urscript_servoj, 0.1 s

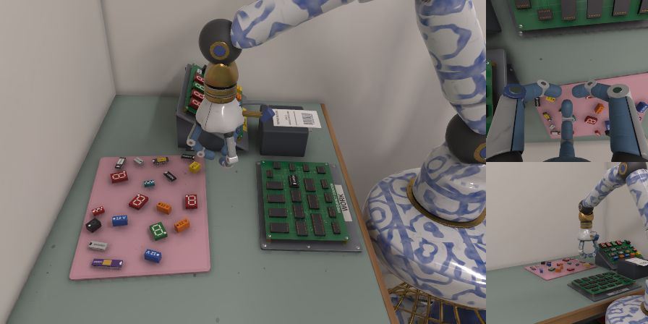R joints 8 29 5 93 -4 59 -58, 545 -34 82, -1 -1 -100, 55 83 -1, 19, tips 0 -18 132, 15 9 133, -15 9 133. Torso joints 483. Base. Camera 524 604 594, -3 -78 -63, -100 0 6
servoj([0.1347, 0.5013, 0.0939, 1.6208, -0.0622, 1.0314, -1.0065])
rq_move(222)
set_thumb([0.000, -0.018, 0.132])
set_index([0.015, 0.009, 0.133])
set_middle([-0.015, 0.009, 0.133])
set_torso([0.483])
set_base([0.000, 0.000, 0.0000])

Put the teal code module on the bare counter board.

servoj([0.1731, 0.6274, 0.1801, 1.4276, -0.1266, 1.0953, -1.3585])
set_base([0.000, 0.000, 0.0001])
